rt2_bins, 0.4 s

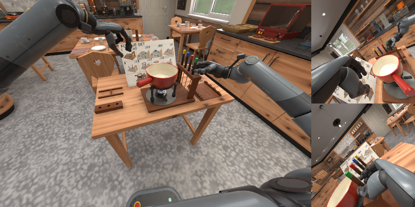R 629 -297 1014, 7 98 -17, 99 -9 -7, 19, tips 17 29 123, 25 64 124, 6 65 124, -13 40 64. L 629 60 1125, 21 -26 -94, -61 72 -34, 26, tips 17 -25 123, 25 -68 125, 6 -68 124, -13 -40 67. Base. Camera 130 -11 1287, 70 -9 -71, -13 -99 0

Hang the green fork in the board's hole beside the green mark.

0 127 118 133 128 128 128 204 128 128 128 128 128 128 128 128 128 128 128 128 128 128 128 128 128 128 186 128 128 128 128 128 128 128 128 128 128 128 128 128 128 128
